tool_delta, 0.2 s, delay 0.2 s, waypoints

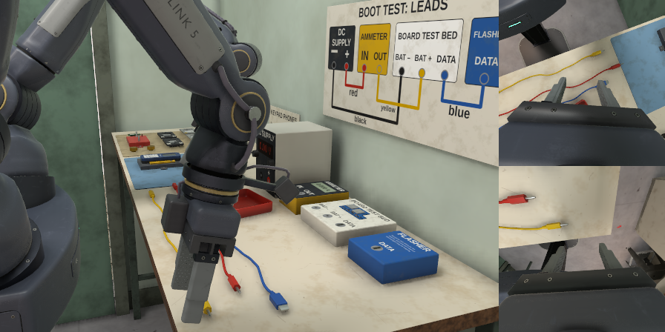R -73 283 474, -23 97 -10, 30 -2 -95, 66. L -122 228 930, -49 87 8, 13 -3 99, 60. Base. Camera 341, 0 26 97, 100 0 0

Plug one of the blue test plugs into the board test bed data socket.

R512495505483498468497 L497512508487503518496 B500500500
